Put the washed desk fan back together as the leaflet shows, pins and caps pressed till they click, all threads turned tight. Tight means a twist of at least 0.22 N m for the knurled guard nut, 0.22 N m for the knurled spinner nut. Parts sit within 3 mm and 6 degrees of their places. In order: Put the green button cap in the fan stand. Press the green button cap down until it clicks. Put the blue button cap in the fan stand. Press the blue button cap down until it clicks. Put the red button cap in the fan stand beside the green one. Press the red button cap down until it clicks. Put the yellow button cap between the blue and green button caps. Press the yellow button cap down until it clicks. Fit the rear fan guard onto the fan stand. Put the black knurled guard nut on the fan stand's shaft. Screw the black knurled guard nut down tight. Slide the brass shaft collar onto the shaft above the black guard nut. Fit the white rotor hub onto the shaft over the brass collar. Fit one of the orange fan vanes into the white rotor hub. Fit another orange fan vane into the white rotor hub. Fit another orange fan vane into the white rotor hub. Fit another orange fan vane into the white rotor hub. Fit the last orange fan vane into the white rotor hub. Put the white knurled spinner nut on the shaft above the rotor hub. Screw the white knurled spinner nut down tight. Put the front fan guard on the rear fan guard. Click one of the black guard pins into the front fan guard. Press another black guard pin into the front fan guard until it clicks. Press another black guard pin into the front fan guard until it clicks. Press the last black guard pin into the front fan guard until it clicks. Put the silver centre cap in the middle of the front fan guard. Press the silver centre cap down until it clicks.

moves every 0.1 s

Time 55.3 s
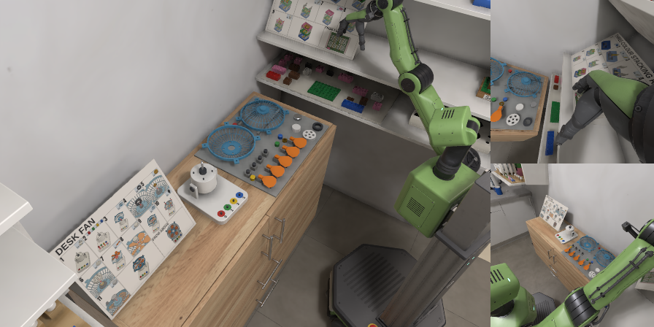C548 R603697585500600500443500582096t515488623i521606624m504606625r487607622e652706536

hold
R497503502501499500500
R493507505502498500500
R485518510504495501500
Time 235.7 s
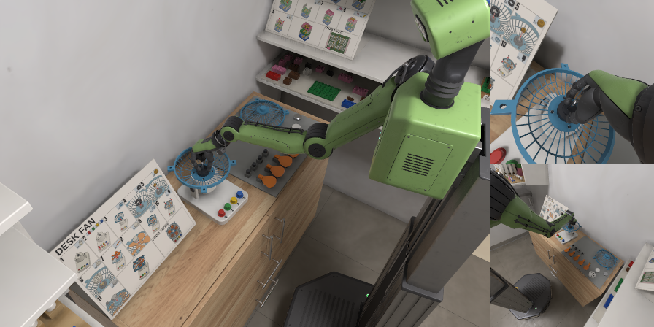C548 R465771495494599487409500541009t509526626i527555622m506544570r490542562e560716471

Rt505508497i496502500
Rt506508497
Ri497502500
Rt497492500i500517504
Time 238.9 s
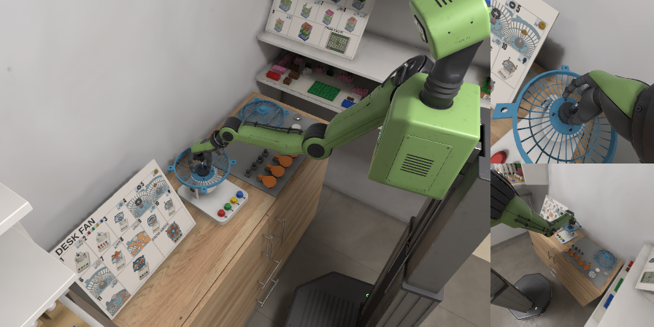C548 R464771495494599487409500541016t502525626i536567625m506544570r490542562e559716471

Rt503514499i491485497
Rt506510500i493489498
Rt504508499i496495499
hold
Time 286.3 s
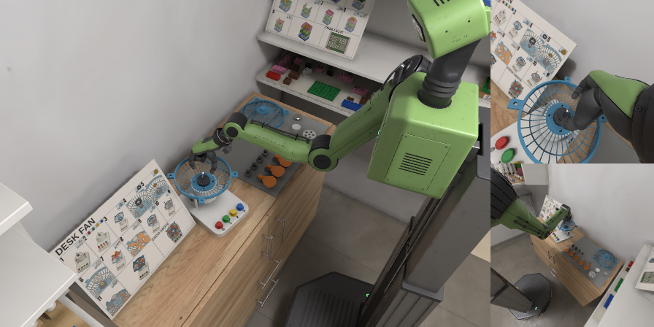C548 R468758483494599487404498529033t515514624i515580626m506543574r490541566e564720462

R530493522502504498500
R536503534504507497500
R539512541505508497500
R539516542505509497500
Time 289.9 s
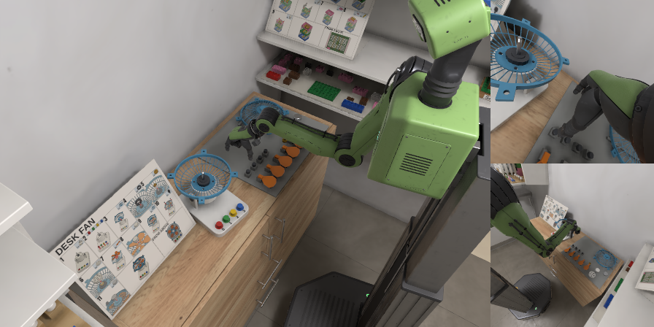C548 R500772514501600499414501551052t515501624i515594626m506543574r490541566e589730476

R533526536498516498500t500509491i500489489
R538526540499517498500t501511485i501487483
R540525542499518499500t501511487i501489486
R541522542500518499500t501511491i502490492
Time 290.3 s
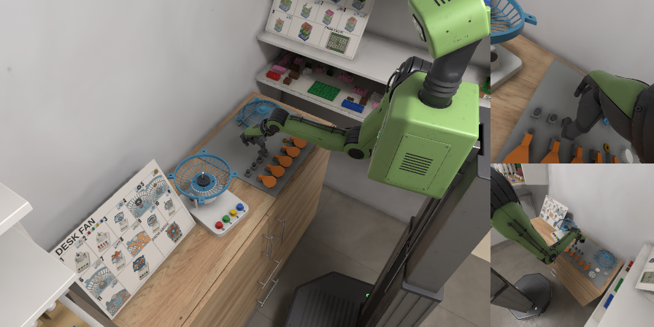C548 R513782527503600496427505568033t516513612i515579612m506543574r490541566e599730485

R542519543501518499500t500502499i500501501
R543516543501517500500t500505498i501496498m500500499r500500499
R545514543502517500500t500503499i500496499m501500500r500499500
R545512543502517501500i500498499
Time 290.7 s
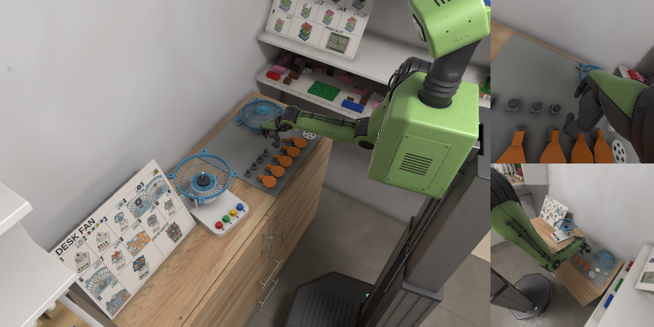C548 R533791547502600497449504586022t516521606i517572607m506544574r490540565e609728493

R542510540502515501500t500502500i500498500m500500501r500500501
R536509535503512501500t501500500i500500501
R525509524502507501500t500500499i501496499m500500499r500500499
R515508514t500501500i500499500m500500499r500500499
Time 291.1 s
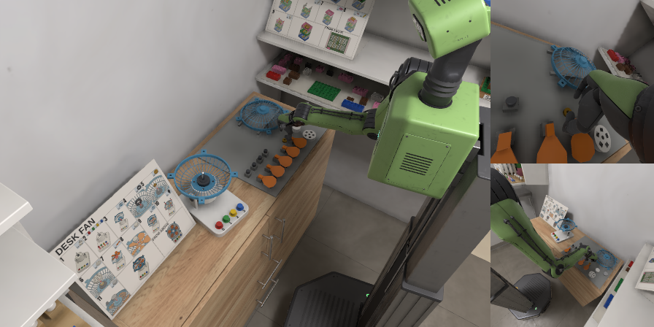C548 R547795560500600499465501594019t517523606i517571608m506543575r490540566e616725500

R507505506t500502500i500497499
Rt500501500i500501500m500500501r500500501
R500499500500500500500
hold
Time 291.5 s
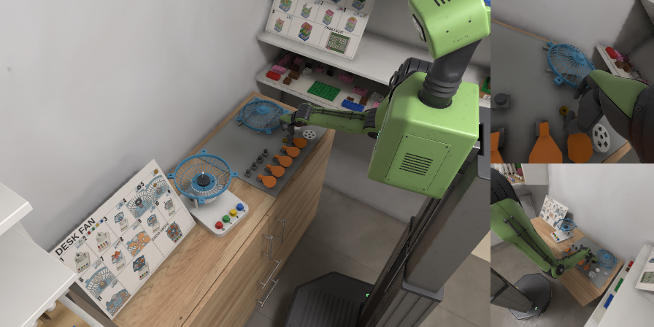C548 R549797563500600500466500594017t517524606i517570607m506543574r490540566e616724500

R500501500
R500505500500499500500
R499509500500498500500
R499513500500497500500
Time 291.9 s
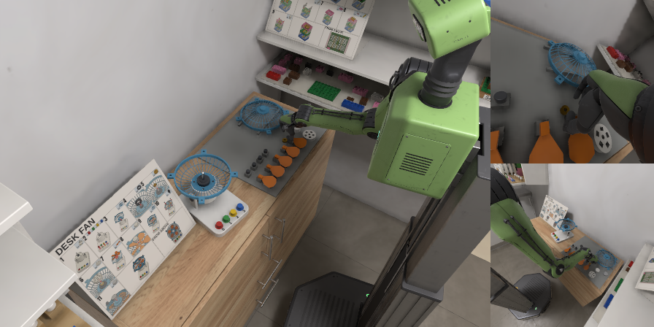C548 R549799563500600500465500594018t517524606i517570607m506543575r490540566e615724500

R500515500500497500500
R500515500500497500500
R500514500500497500500
R500512500500497500500
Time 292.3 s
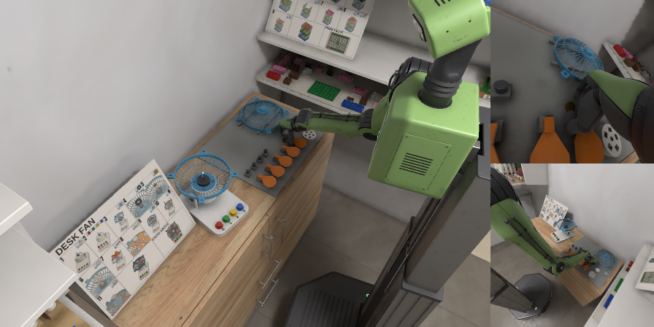C548 R549805563500600500461500592018t517524606i517570607m506543575r490540566e612725499

R500509500
R500505500500499500500
hold
Rt500500501
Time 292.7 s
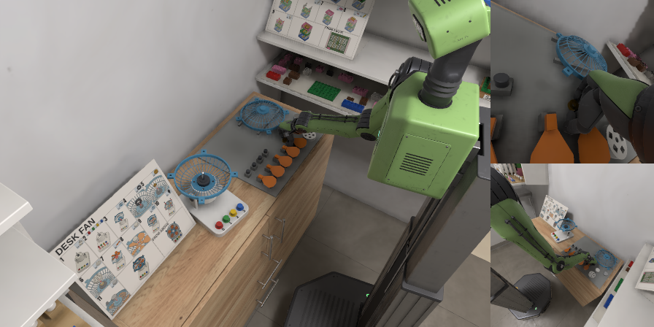C548 R549808563500600500459500591018t517524606i517570607m506543575r490540566e610725499

hold
Rt501504500i500497501
Rt501505500i500496501
Ri500496501
Ri500495500
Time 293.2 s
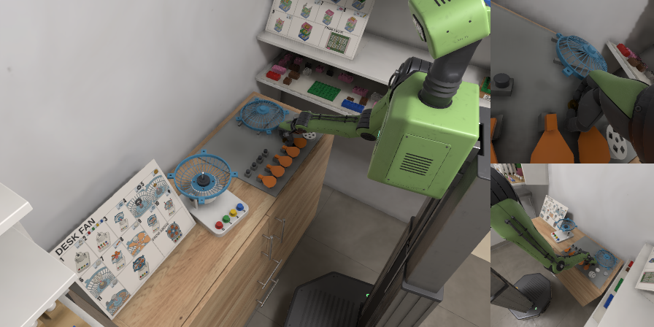C548 R549807563500600500459500591012t518528607i517566608m506543575r490540566e610725499

Ri501495500
Rt499497500i500495500
Rt499496500i500496501
Rt500501499i500499500m500500499
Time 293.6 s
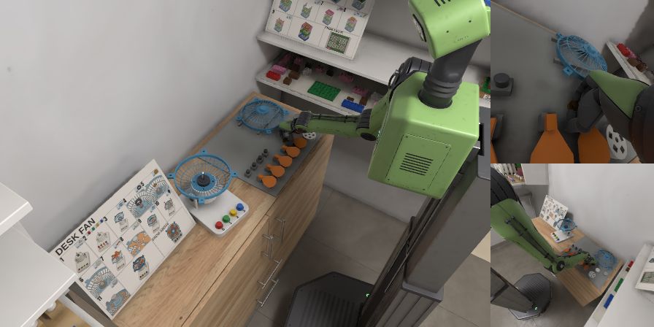C548 R549808563500600500459500591011t517526606i518562608m506543575r490540566e610725499

Rt500505499i500498499m500500497r500500498
Rt501507498i501497498r500500497
R500500500m500500497
R500494500500501500500i501495499m500500497r500500497
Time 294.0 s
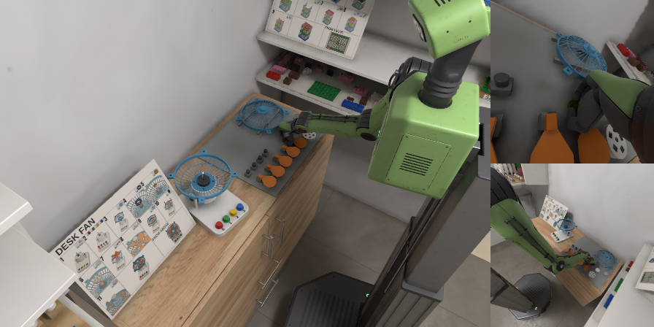C548 R549807563500600500459500591008t518530606i518562607m506544571r490540564e610725499

R499487500500502500500m500500497r500500497
R496476499500504500500t499502499i500496498m500500497
R492468495499505499500t499500500i500497498m500500497r500500497
R482466485498502499500r500501498
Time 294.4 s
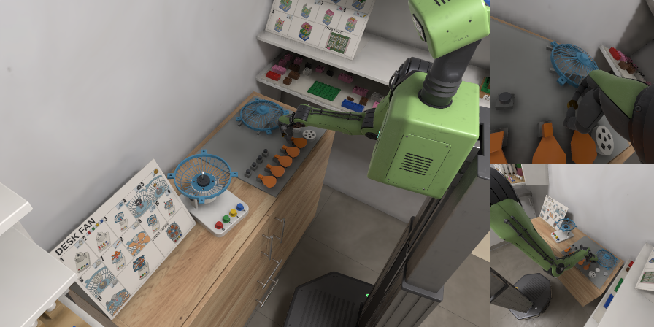C548 R547797562501600499464501593008t518530606i518562608m507544567r490540560e614725500

R472471474497497498500
R463479465497491498500m500500501r500501500
R458486461497487498500
R456490460497485499500
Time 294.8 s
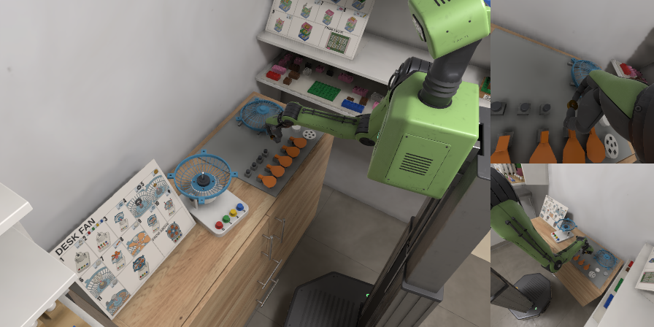C548 R532788547504600495451506587008t518530607i518562608m507544568r490541559e609727495

R456490460497484499500
R457488460498483499500
R457486460498483500500
R461486463499484500500
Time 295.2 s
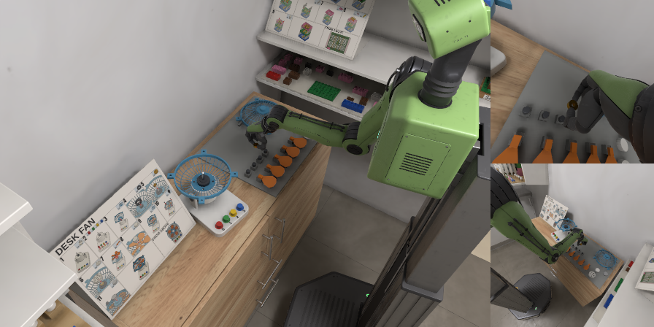C548 R514783531506600493432509573008t518530607i518562608m507544568r490541559e597729487

R467486468499486501500
R477489478500490501500
R486493486500494501500
R493497493
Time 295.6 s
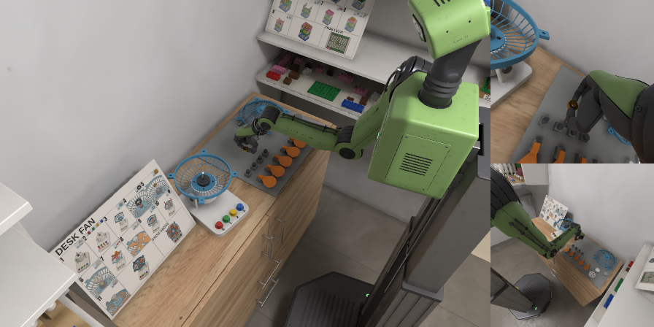C548 R505779523506600494423508563008t518530607i518562608m507544568r490541559e590729482

hold
hold
hold
B500500504
B500500512
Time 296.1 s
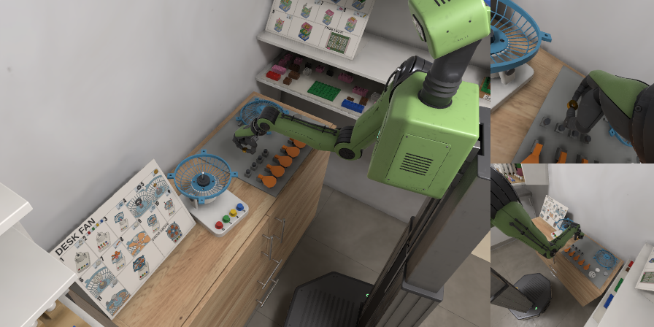C548 R504779522506600494422508563008t518530607i518562608m507544568r490541559e589729482

B500500519
B500500516
hold
hold
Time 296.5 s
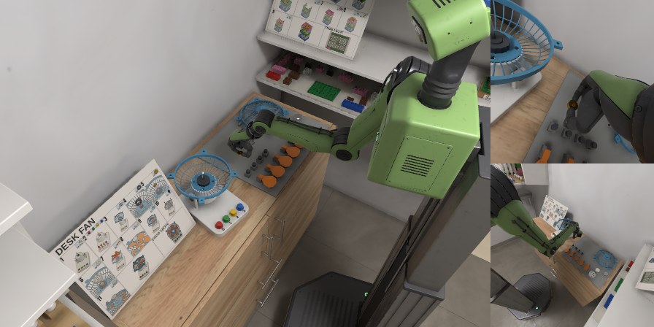C548 R500779518506600494420508560008t518530607i518562608m507544568r490541559e586729481

hold
hold
hold
hold
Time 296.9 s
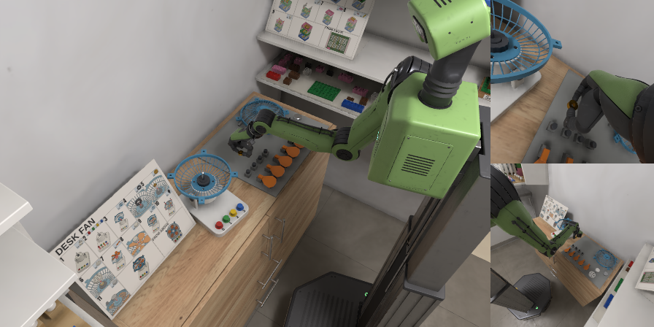C548 R501779518506600494420508560008t518530607i518562608m507544568r490541559e586729481

R499493499
R498485498
R492475492500498500500
R485467484500494500500
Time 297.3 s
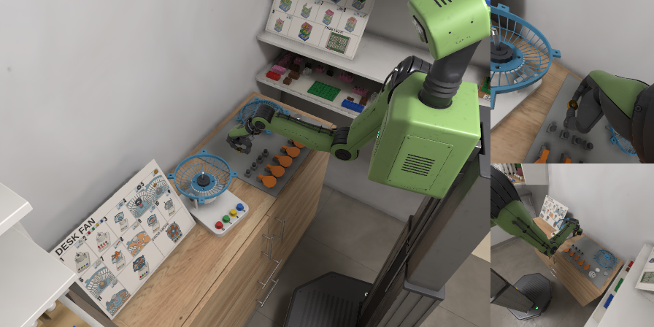C548 R498771516506600494419508558008t518530607i518562608m507544568r490541559e585728480

R475468473500488501500
R467473463500484501500
R463479457500481502500
R462483455501480503500
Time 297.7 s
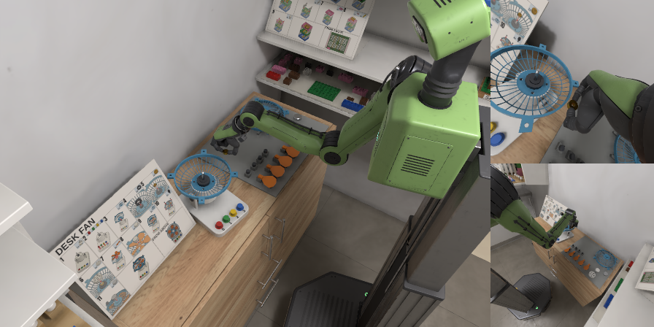C548 R485761501505600496407506537008t518530607i518562608m507544568r490541559e575726474

R462487455502480503500
R462490457502481504500
R466499466502485503500
R472507476501490502500t499501499r500500501
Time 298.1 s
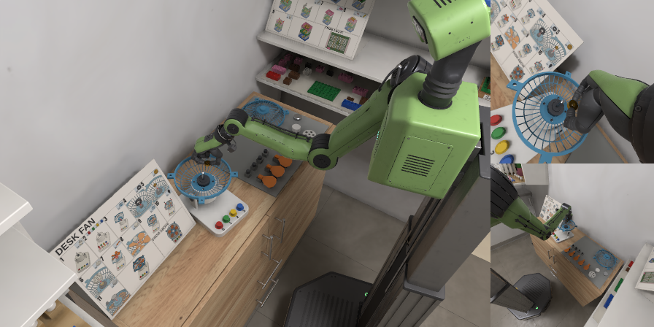C548 R470759485502600500401502513008t518530607i518562608m507544568r490541559e563721465

R483512487t498502499i501496498
R493512495500499501500m500500499r500500499
R499508500
Rt500501499i501497498r500500499
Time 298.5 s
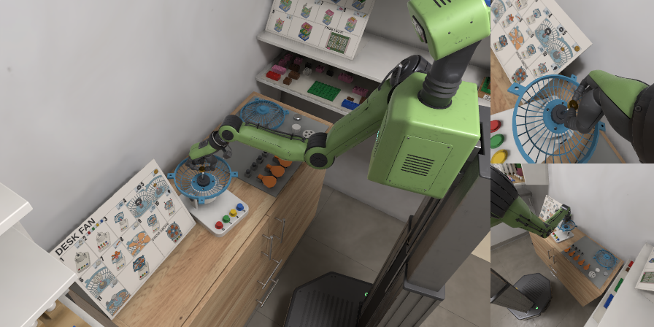C548 R466762483501600500401501511008t517530606i518562608m507544567r490541559e560719464

Rr500500501
Rm500500501
hold
R500501500501499501500
R501503500502499502500
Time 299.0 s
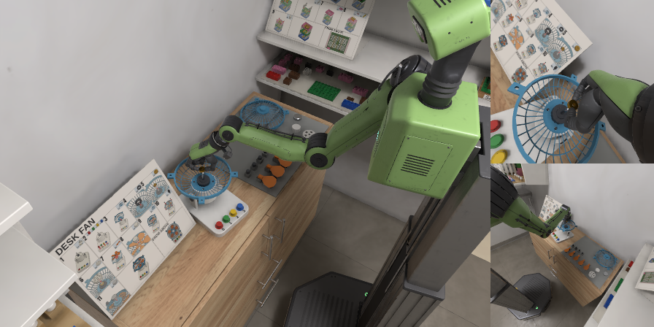C548 R466763483500600501401500511008t517530606i519562608m507544568r490541560e561719464

R501504500
R500503500
R500504500
R500504500
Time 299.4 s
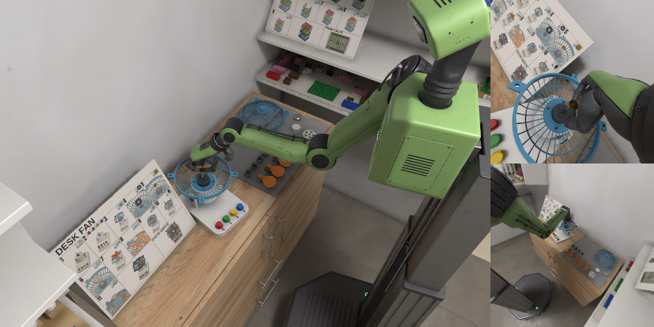C548 R466764483499600502401498510008t517530606i519562608m507544568r490541560e562720463

R500504500
R500503500
hold
hold
hold
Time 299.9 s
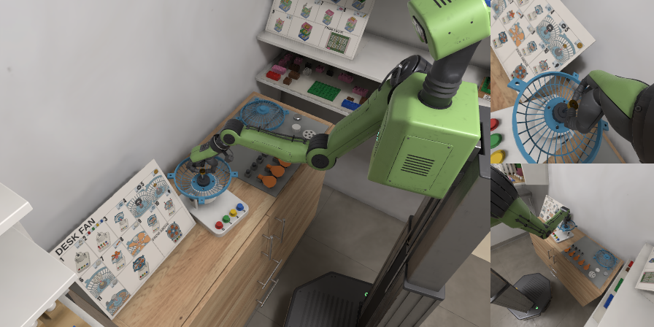C548 R466766483499600502401499510008t517530606i519562608m507544568r490541560e562720463

R500502500
R500505500
R500508500
R500510500
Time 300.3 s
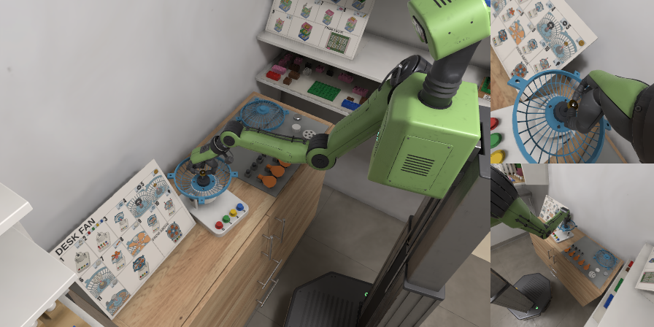C548 R466768484499600502401499510008t517530606i519562608m507544568r490541560e562720464

R500511500
R500510500
R500509500
R500508500
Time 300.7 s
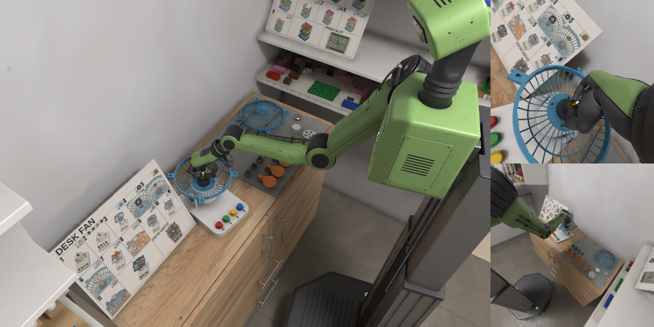C548 R466772484499600502401499510008t517530606i519562608m507544568r490541560e562720464

R500508499500501500500
R500506499i500496498
R500505500i500495498m500500499r500500499
R500504500t500502499m500501498r500501498
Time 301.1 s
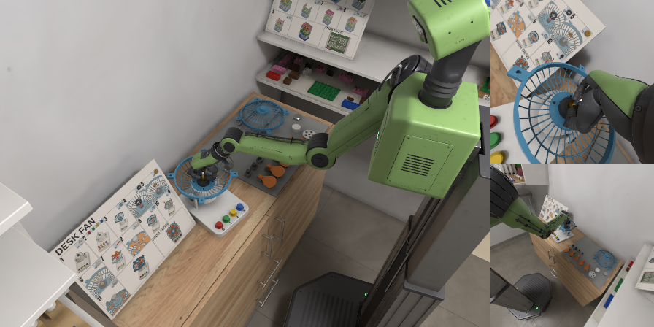C548 R466775484499600502401499511008t517530606i518562608m506544567r490541560e562720464

Ri501494498
Rt500501499i501496498
Rt500501499i501495498m500500499
Rt500502499r500500499
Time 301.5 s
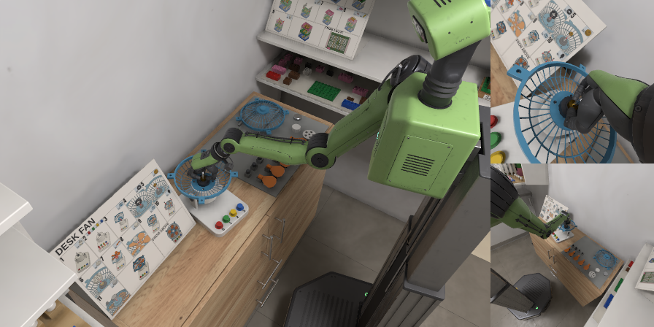C548 R466775484499600502401499511008t518530606i518562608m506545565r490542558e562720464

Ri501496498
Rt500501500i500499500
Rt500499500i500501500m500500501r500500501
Rt500497500i500502500r500500501
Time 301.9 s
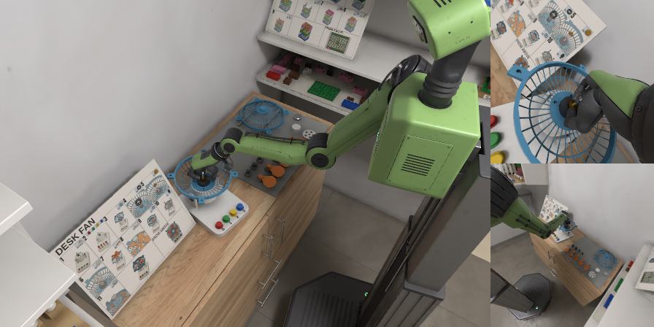C548 R466775484499600502401499511009t518530607i518563608m506545565r490542557e562720464

Rt500496501i500503500
Rt500497500
hold
Rt500500499
R500499500
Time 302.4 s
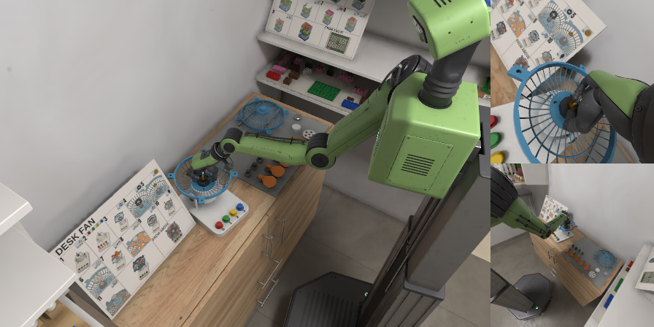C548 R466775483499600502401499511014t518526606i518566608m506545566r490542558e562720464

R500494500
R500488500m500500499
R500481500500499500500
R500477500
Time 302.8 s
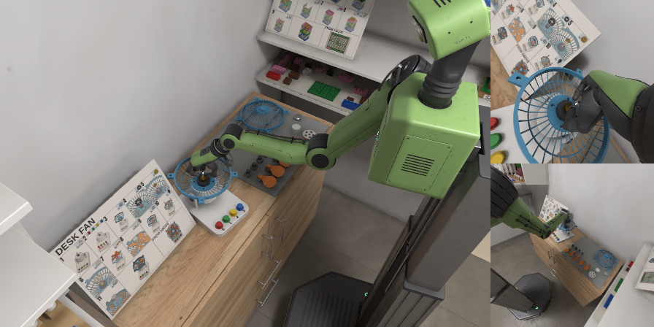C548 R466769483499600501401499510014t518527606i518566608m506545565r490542558e562720464

R501476500i499501499m500500502r500499502
R502477501500499500500m500499505r500499504
R505481500m500499507r500499505
R506485499r500499505
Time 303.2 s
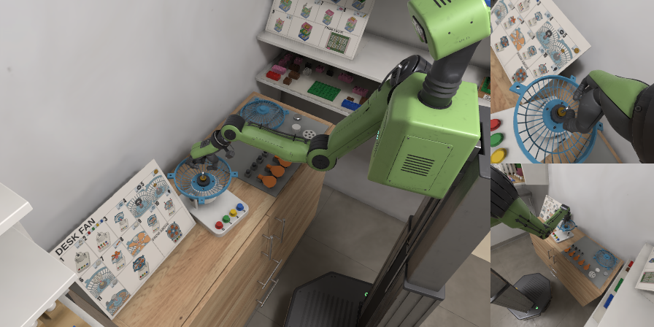C548 R467761483499600502400498510013t518527606i517567607m506544570r490541562e562720463

R505492499m500500504
Rr500499502
Rr500500501
Rm500500501r500500501
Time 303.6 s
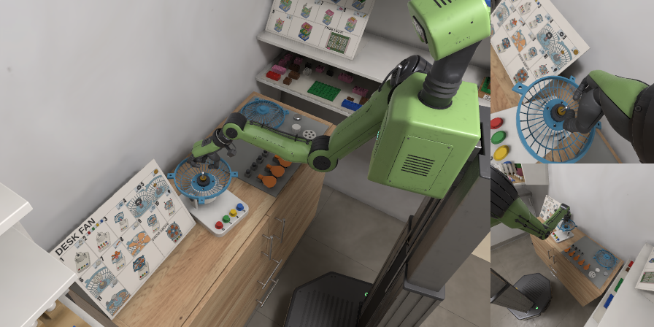C548 R469759483499600501400499509014t518527606i517567607m506544574r490540565e563721462

Ri500500501
Rt500498504i500504506m500500504
Rt500488514i498516515m499502521
Rt499473518i501530516m498522542
Rt500467512i504532509m500555545
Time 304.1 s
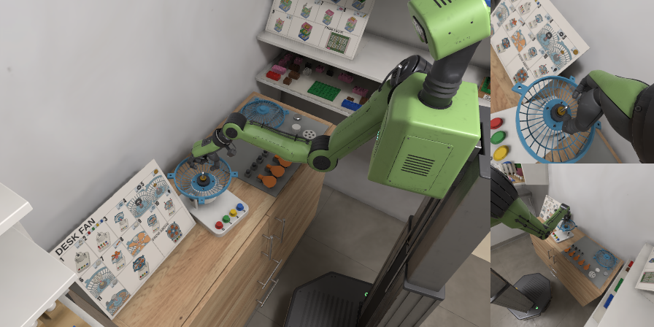C548 R469759483499600502400499509036t518514620i516584623m505546597r490540566e563721463

Rt499475503i507518502m501555528
Rt498486499i506509499m502541508
Rm501518500
hold
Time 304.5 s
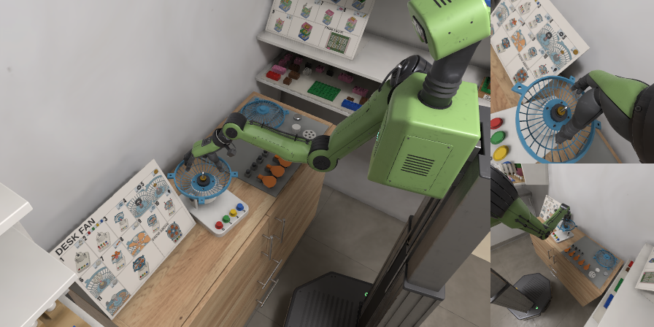C548 R469759483499600502400499509096t516488623i523605624m506604625r490540566e563721463

hold
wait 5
B500500499
B500500489
B500500472
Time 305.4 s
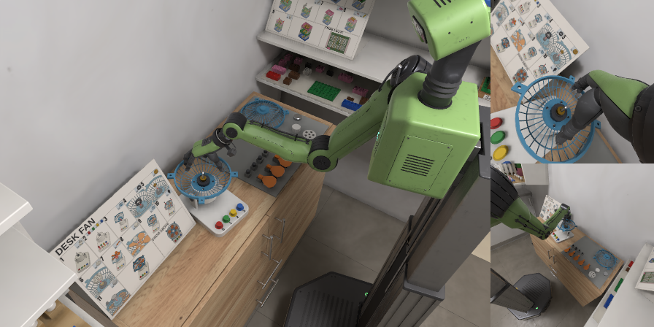C548 R469759484499600502401499510096t515488623i524606624m506607626r490540566e563721463

R501500501 B500500457
B500500455
R501500501 B500500465
hold
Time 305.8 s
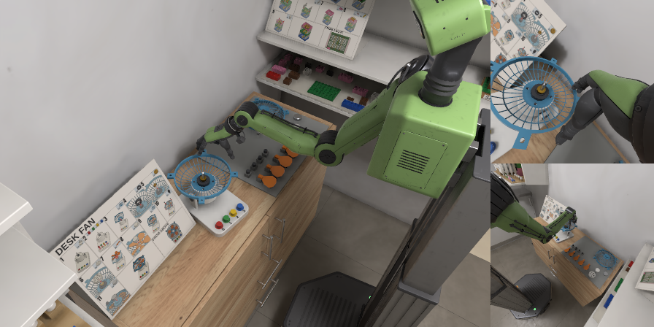C548 R479759501499600502402499522096t515488623i524606624m506607626r490540566e570721469

R498500498
hold
hold
hold
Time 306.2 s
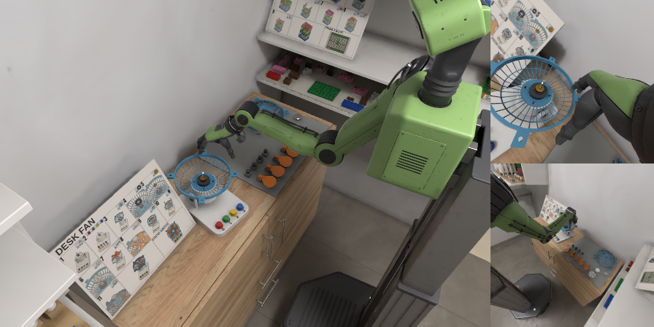C548 R479759501499600502403499522096t515488623i524606624m506607626r490540566e570721469

hold
hold
hold
hold
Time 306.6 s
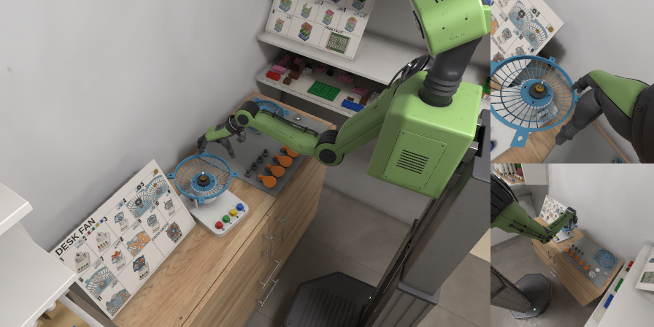C548 R479759501499600502403499522096t515488623i524606624m506607626r490540566e570721469

hold
hold
hold
hold
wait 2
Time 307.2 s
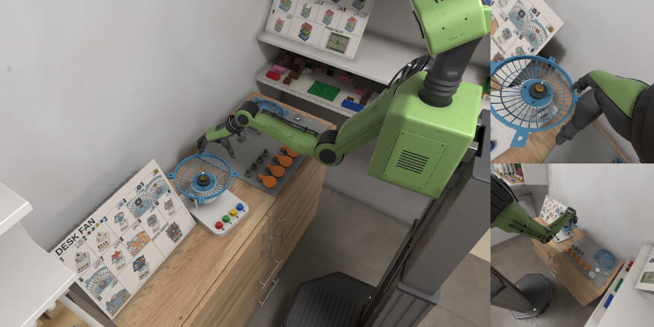C548 R479759501499600502403499522096t515488623i524606624m506607626r490540566e570721469

hold
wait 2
R505495500500501500500t500507501i500494501m500496499
R513492503499502499500t500516501i500485501m500488499
R525499512498508498500t500515501i500485501m500488500
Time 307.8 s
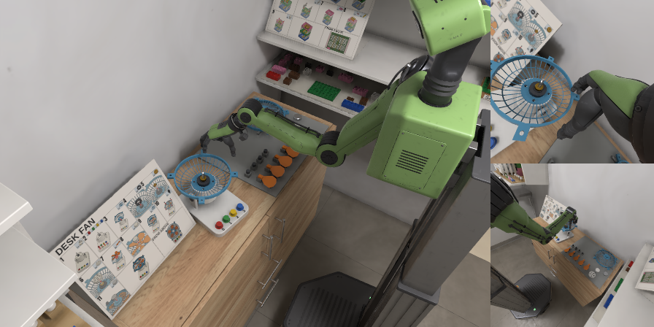C548 R482757502500600501403500525083t515499624i524595626m506599625r490540566e571722468

R535511521496513496500t500511500i500489500m500487500
R541523529496518495500m500494501
R543531535496520495500m500495500
R544534537497521496500m500497500
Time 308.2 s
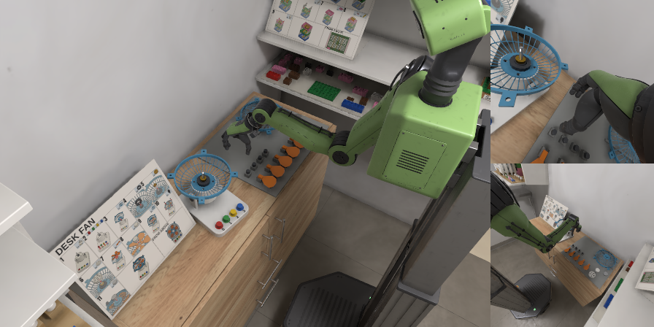C548 R500767514505600494413508549068t516506624i523588625m506589625r490540566e582727474

R545532536497521496500
R548529537498521496500
R549527537499521497500
R550524537500521498500
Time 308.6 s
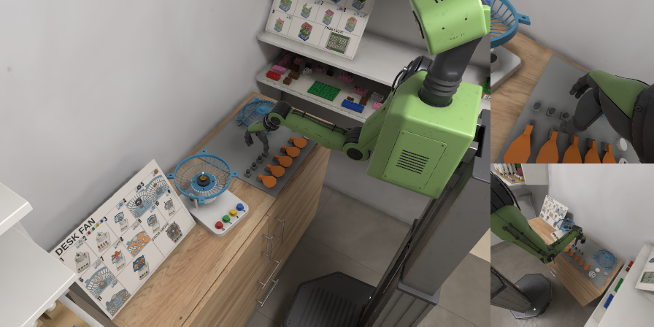C548 R520780529507599489433513573067t516506624i523588625m506588625r490540566e597730482

R551522537500521498500
R552518538501521498500
R553516538502520499500
R553512537503520500500
